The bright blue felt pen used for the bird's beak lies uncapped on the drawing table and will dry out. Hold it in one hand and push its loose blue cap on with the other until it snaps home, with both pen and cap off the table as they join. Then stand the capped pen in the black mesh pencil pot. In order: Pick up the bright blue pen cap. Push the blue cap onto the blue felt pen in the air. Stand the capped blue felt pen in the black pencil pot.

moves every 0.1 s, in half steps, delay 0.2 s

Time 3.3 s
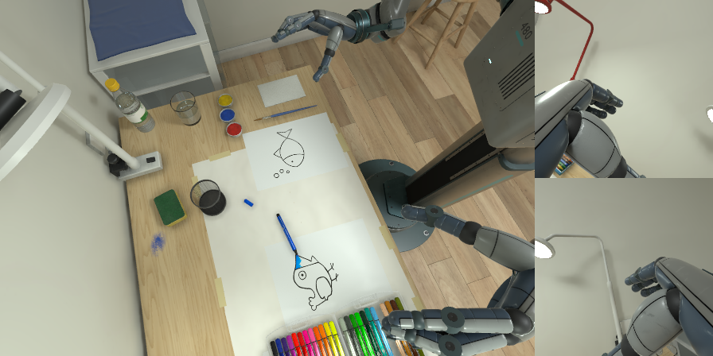C569 R515604360436533431428442539093t515490622i521603619m504605623r487605619l472601598e597552442 L534565256411532532541525588093t515510622i521397619m504395623r487394619l472398598e648610230

hold
Lm500501500
Li498500500m500515501r500508502l500502501
Li496500500m500539494r500536501l501519507
Li495500500m501558477r501558485l504543503
Lm502552466r503562465l509561482
Lm502531470r504540461l509550468
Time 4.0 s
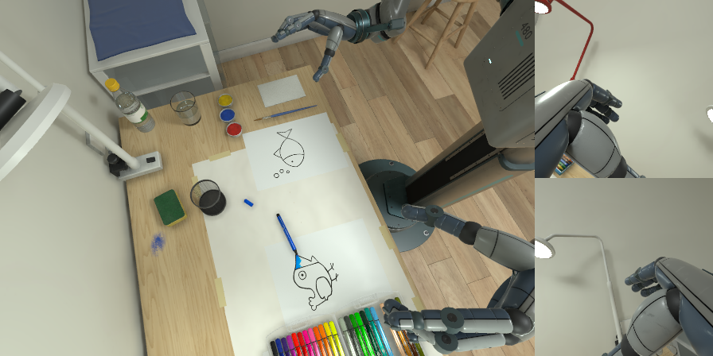C569 R515604360436533431428442539093t515490622i521603619m504605623r487605619l472601598e597552442 L534565256411532532541525588086t515510622i519397619m504421622r487415622l472408603e648610230

Li499500500r503518471l507528470
Lm501504493r501503489l503508483
Lr500501495l502501495
Rm500499500 Lr500501497l501500498
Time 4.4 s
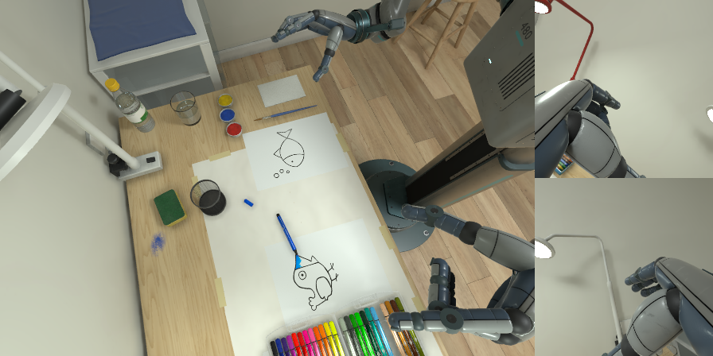C569 R515604360436533431428442539093t515490622i521603619m504605623r487605619l472601598e597552442 L534565256411532532541525588065t515510622i516397619m506463589r491468582l481467575e648610230

Ri498500500m500485501r500493502l500498501 Ll501500498
Ri496500500m500461494r500464501l501481507
Ri495500500m501442477r501442485l504457503
Rm502447465r503438464l509439482 Lr500500499
Rm502469470r504459461l509450468
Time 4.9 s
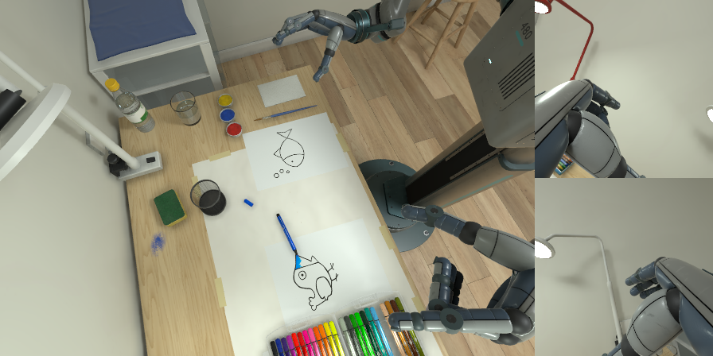C569 R515604360436533431428442539092t515490622i519603619m504590624r487595622l472597601e597552442 L534565256411532532541525588064t515510622i516397619m506464587r491469579l482467571e648610230

Ri499500500m501488483r503482471l507473470
Rm501497493l503492483
hold
R500504500l501499497 L500504500
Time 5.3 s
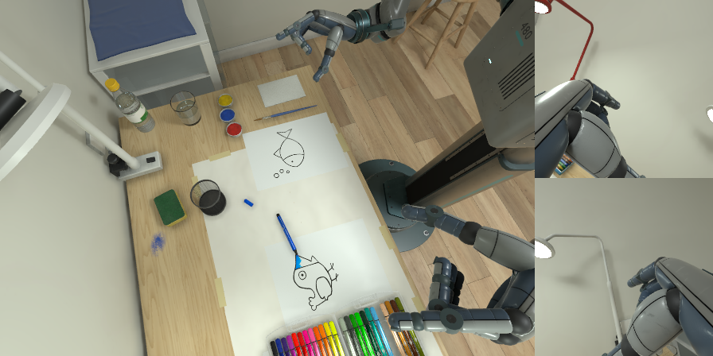C569 R515604360436533431428442539065t515490622i516603619m506538589r491532584l480534578e597552442 L534565256411532532541525588064t515510622i516397619m506464587r491468579l482467570e648610230

R500514500r500500498e500514500 L500514500e500514500
R500526500l501500499e502528501 L500526500e498528499
R500540500e500540500 L500538500e500538500
R500548500e496544499 L500548500e504544501
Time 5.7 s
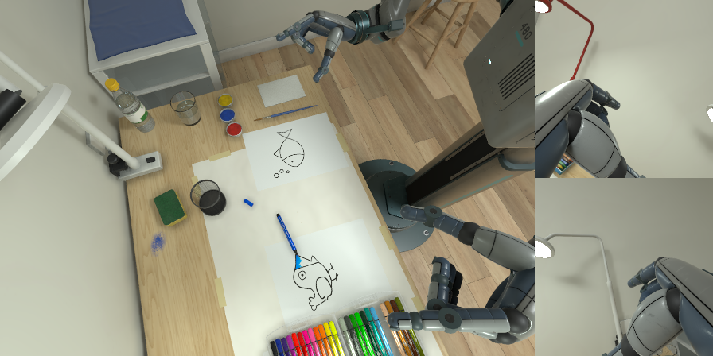C569 R515606360436533431428442539065t515490622i516603619m506537587r491531579l481532571e596554442 L534567256411532532541525588064t515510622i516397619m506464587r491468579l482467570e648611230

R500552500e494546498 L500552500e504546501
R500548500e497544497 L500546500e502544501
R500544500e498542499 L500544500e500544500
R500540500e500540500 L500542500e500542500
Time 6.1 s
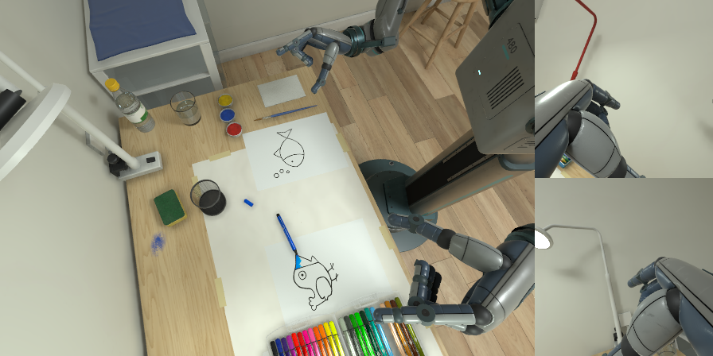C569 R515616360436533431428442539065t515490622i516603619m506537587r491531579l482532571e596563442 L534577256411532532541525588064t515510622i516397619m506464587r491468579l482467570e649621231

R500536500e502538501 L500536500e498538499
R500536500e502540501 L500536500e498538499
R500540500e500540500 L500538500e498540499
R500542500e498540499 L498542499e500540500
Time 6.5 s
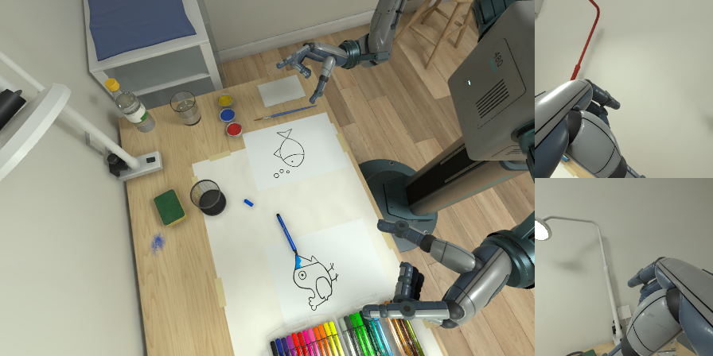C569 R515625360436533431428442539065t515490622i516603619m506537587r491531579l482532571e596572441 L534586256411532532541525588064t515510622i516397619m506464587r491468579l482467570e649630231

R500538500e500538500 L498540499e500538500
R500536500e502538501 L500538500e500538500
R500536500e500538500 L502536501e500538500
R500538500e500538500 L500536500e500538500
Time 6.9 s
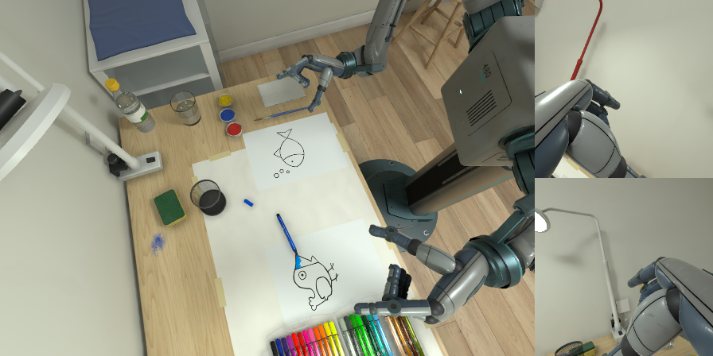C569 R515634360436534431428442539065t515490622i516603619m506537587r491531579l482532571e596581441 L534595256411532532541525588064t515510622i516397619m506464587r491468579l482467570e649638231

R500530500e506536502 L500530500e496534499
R500516500e509524502 L500516500e494522498
hold
R500500500
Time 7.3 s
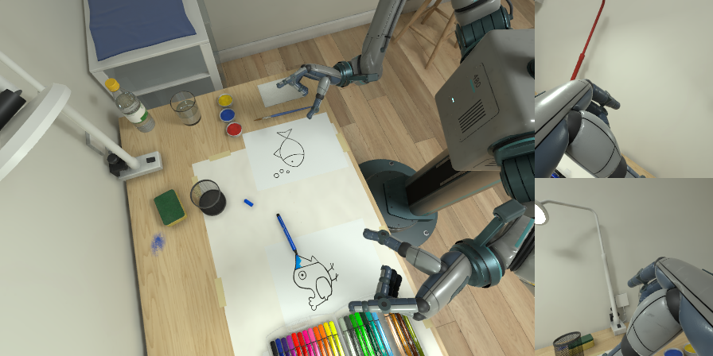C569 R515641360436533431428442539065t515490622i516603619m506537587r491531579l482532571e596589442 L534602256411532532541525588064t515510622i516397619m506464587r491468579l482467570e648646230

hold
hold
hold
Rt500512500i499489503 L488520514498500496500t500488500i499511503
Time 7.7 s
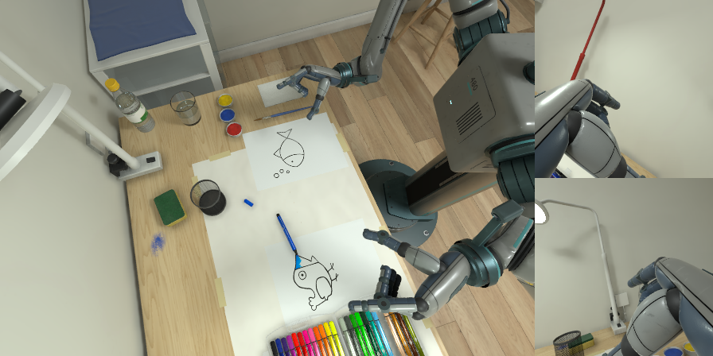C569 R515642360436533431428442539065t515490622i516603619m506537587r491531579l482532571e597590442 L534602256411532532541525588064t515510622i516397619m506464587r491468579l482467570e648647230

L474540530496500489500
Rt500511500i500489503 L462556544495500485500t500489500i500511503
Rt500508497i500491497 L455568551493500481500t500492497i500509497
Rt500511489i500488487 L452574554491500476500t500489489i500512487
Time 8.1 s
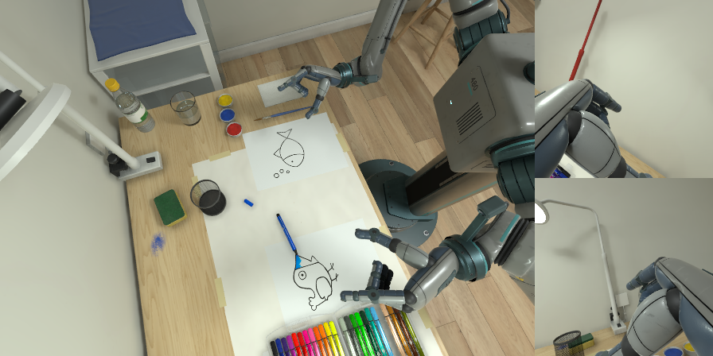C569 R515642360436533431428442539053t515498622i515595621m506537587r491531579l482532571e597590442 L531607259412536532542525588052t515502622i515404621m506464587r491468579l482467570e646645230

Rt500511486i501488483 L451574556491500474500t500489486i501512483
Rt501510487i502491486 L450576557491500471500t501490487i502509486
Rt501511491i502491494 L451576556491500471500t501489491i502509494
Rt501511495i501492499 L451574556488500471500t501489495i501508499
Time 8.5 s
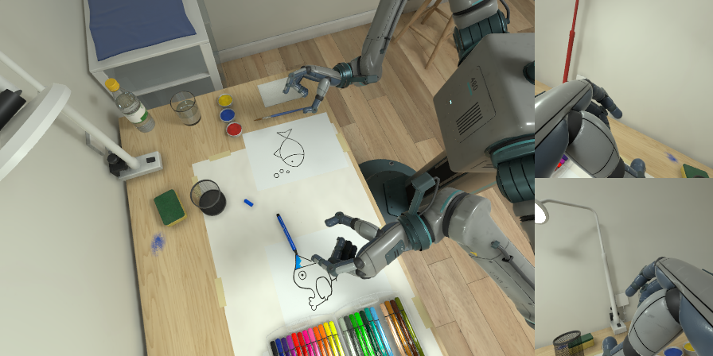C569 R515642360436533431428442539032t515511613i515581612m506537587r491531579l482532571e597590442 L521623271420552529546522586032t515489613i515419612m506464587r491468579l482467570e635637229

Rt500506498i500495498m500499499r500500498l501500499 L450576557490500469500t500494498i500505498m500500498r500501498l500500499
Rt500503499i500497500m499500500r500500499l501500500 L450576554490500469500t500497499i500503500m500499500r500500499l500500501
Rt501504499i501494498m500499499r500500498l501500499 L450578554489502467500t501496499i501506498m500500499r500500498l501500500
Rt501511497i502488496m500498496r500499496l501499497 L451578553489502467500t501489497i502512496m500502496r500501496l501501497
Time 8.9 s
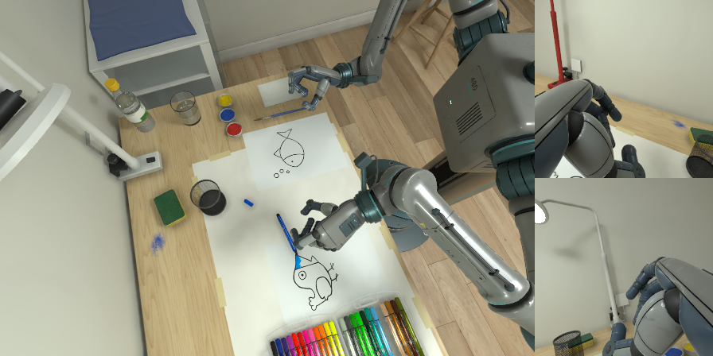C569 R515642360436533431428442539016t516523605i517572605m506536586r491531578l482532570e597590442 L511640283433570525550518585016t516477605i517428605m507464587r491469579l482467570e617626232

Rt500501499i500498499m500500501r500499500l500500501 L452578551489500467500t500499499i500502499m499500500r500500499l501500500e409480558
Rt500498500i499504501r500500501 L451580550488500465500t500502500i499496501m500499501r500500501l500500501e409488567
Ri499507503 L451580550488500465500i499493503e414496573
Rm500501501 L453578544488500465500
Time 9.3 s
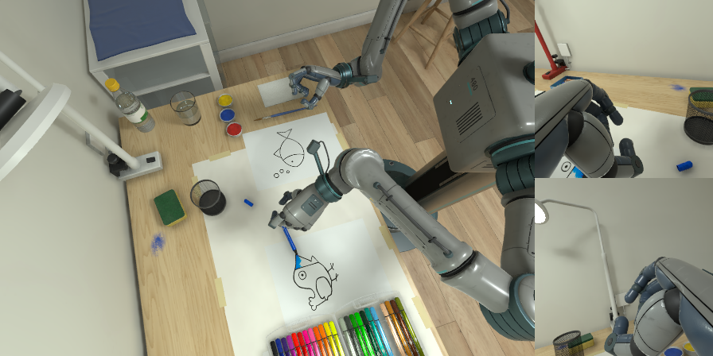C569 R515642360436533431428442539004t517530603i518563602m506535584r492531576l482532568e597590442 L501658294453587518555512583004t517470603i518437602m506465584r491469576l482468568e597619243

L458576538488502468500m500500501
L464570529490502469500
L470562522491500474500
L478548513493500481500
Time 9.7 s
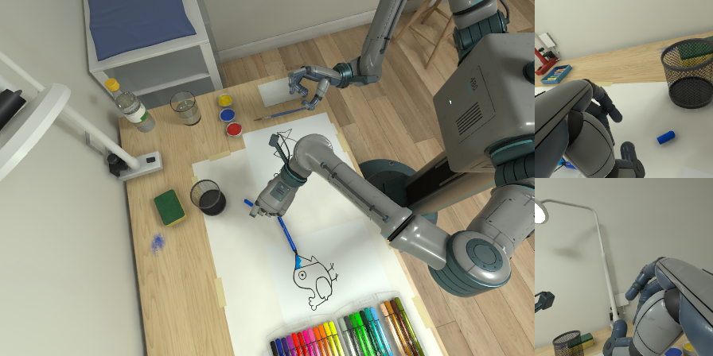C569 R515642360436533431428442539013t517525604i518570605m506536587r491531578l482532570e597590442 L492676304478597509557505582013t517475604i517430605m507463586r491469578l482468570e580620260

L486534504495500485500
L493518499497500492500
hold
hold
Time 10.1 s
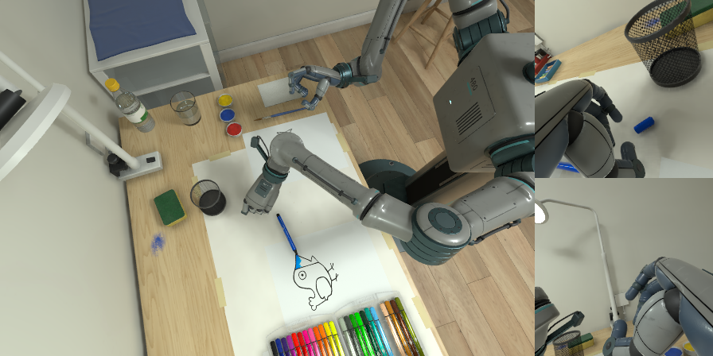C569 R515642360436534431428442539013t517525604i518570605m506536587r491531578l482532571e597590442 L487688307495600504558500582013t517475604i517430605m506463587r491469578l482468570e572623272

hold
L490504499t500498500i500502499r500500499
L480508501t501493498i501508497m500501497r500501497l501500498
L479514503t500497500i500503499m500500499r500500499l501500500
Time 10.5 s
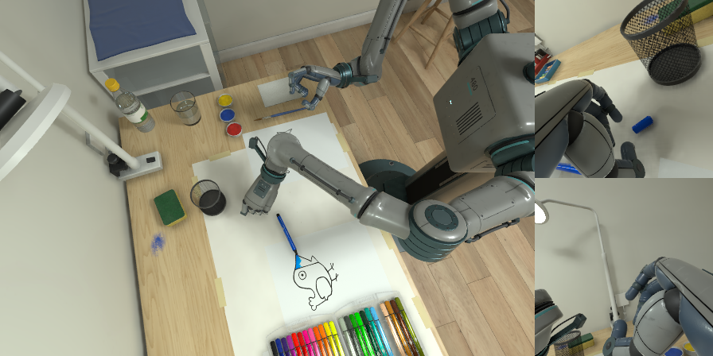C569 R515642360436533431428442539013t517525604i518570605m506536587r491531578l482532571e597590442 L487688307496600503558500582013t517475604i517430605m506463587r491469578l482468570e572623273

L482516500t500492498i501508497m500501497r500501496l501500498
L487518499t500501501i500501501m500500501r500500501l500500502
L492520501t501496499i501506499m500501498r500501497l501500499
L494518500t500504501i499496502m500499502r500499502l500499502
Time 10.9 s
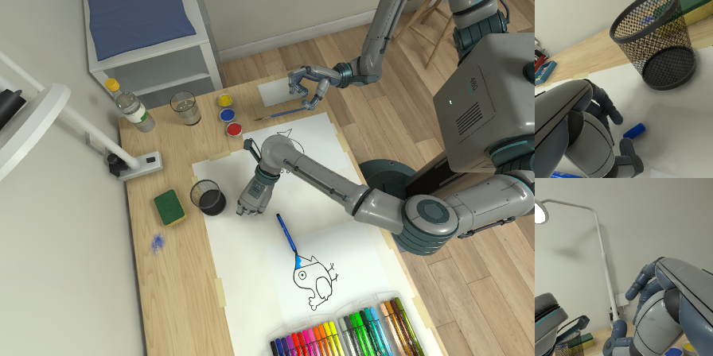C569 R515642360436533431428442539013t517525604i518570605m506536587r491531578l482532571e597590442 L483691307496600503558500582005t517470603i518435604m507464585r491469577l482468569e570626276

L499514502t500503501
L500510500
L500508500
L500506500
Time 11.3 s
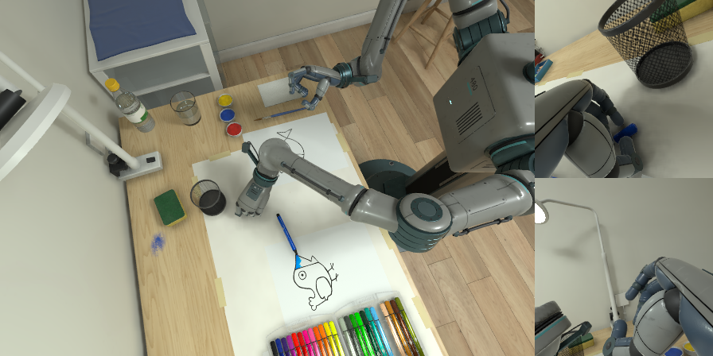C569 R515642360436534431428442539013t517525604i518570605m506536587r491531578l482532571e597590442 L482695307496600503558500582005t518470603i518435604m507464586r491469578l482468569e569628277

L500508500i500498501
hold
Li500497502
Li499497502
hold
Lt500496501i500503501
hold
L500506500t500496500i500504500
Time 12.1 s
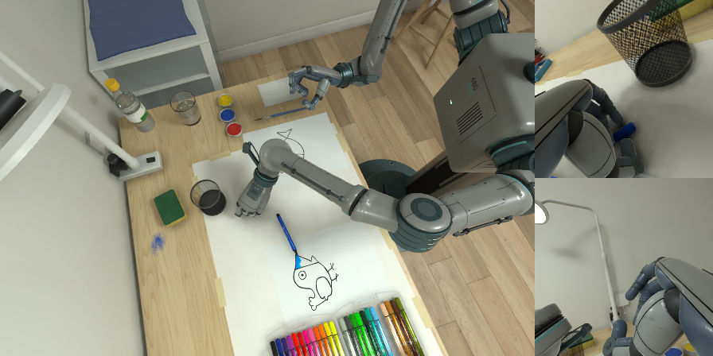C569 R515642360436533431428442539013t517525604i518570605m506536587r491531578l482532571e597590442 L482695307495600503558500582007t518471603i518435604m507463586r491468578l482467570e569628278

Lt500497500i501504500
Lt500497500i501504499
Li501504499
L501506498500500500500t500503500i500504499
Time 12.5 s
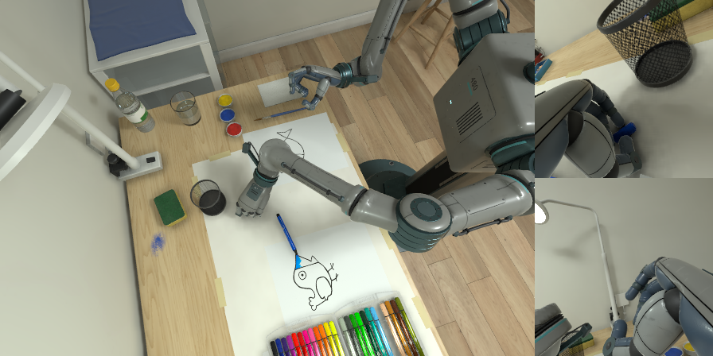C569 R515642360436533431428442539013t517525604i518570605m506536587r491531578l482532571e597590442 L482695307495600503558500582001t518467604i519439604m507463586r491468578l482467570e569628278

Li500504500
Li500504500
L500504500i501504499
Lt500499500i500501499r500501499
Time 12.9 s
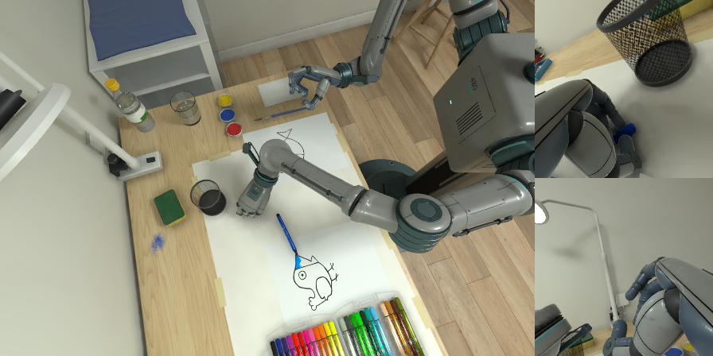C569 R515642360436533431428442539013t517525604i518570605m506536587r491531578l482532571e597590442 L482696307495600503558500582000t518468603i519443603m507463586r491468578l482467570e569628277

Lt500494499i501504497m500502497r500501496l501501498
Lt501490497i502507495m500502496l501501496
Li502509494m500502496r500501496l502501496
R500502500501500498500 Lt501490495i501511493m500502496r500501496l502501496
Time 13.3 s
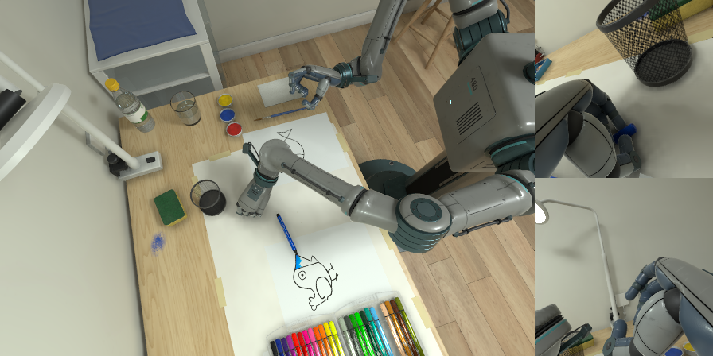C569 R515642360436533431428442539013t517525604i518570605m506536587r491531578l482532571e597590442 L482696307495600503558500582000t518466603i520445603m507464585r491469577l482468569e569628277

R506512502507496495500 L498500499i499510494m500502496r500501496l502500496
R510522506514492491500 L498496499t501490494m500501496r500501496l501501496
R516528509522490487500 L500490500m500501496r500501496l501501496
R519530509527488484500 L501482498m500501496r500501496l500501496
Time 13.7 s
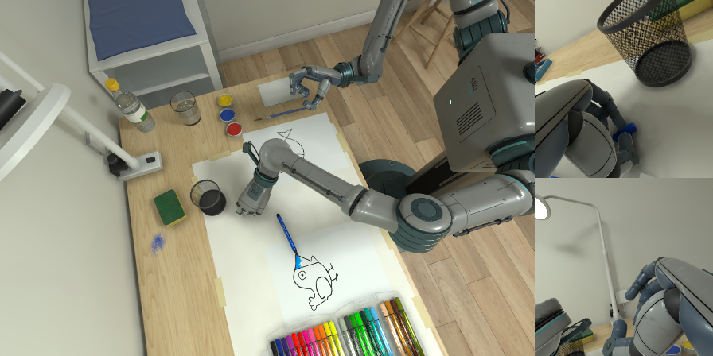C569 R516644361438538431426443535013t517525604i518570605m506536587r491531578l482532571e597589442 L482695307495600503558500582000t518464604i520445603m507467580r492470573l484469563e569628277

R517528507529486483500 L501476498t501491493m500501496r500501496
R515526508527486481500 L503474500500502500500m500501496r500501496
R513526509528486480500 L517468505500508500500m500501496r500500496l500499498
R513524506530486481500 L537464509500514500500
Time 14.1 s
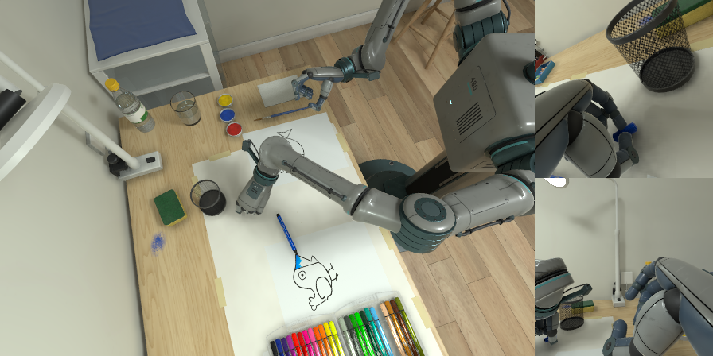C569 R520651363450557435417447517013t517525604i518570605m506536587r491531578l482532571e603586445 L482691307495600503558500581000t518463604i520445603m507468575r492471569l483470559e570626277

R513522506531484482500 L562466512502518501500m500500497r500500496e532476443
R512522505530486481500 L580476518502520501500e538484435
R512522505530486481500 L591486521503522500500
R512524505530486481500 L593492521501522498500
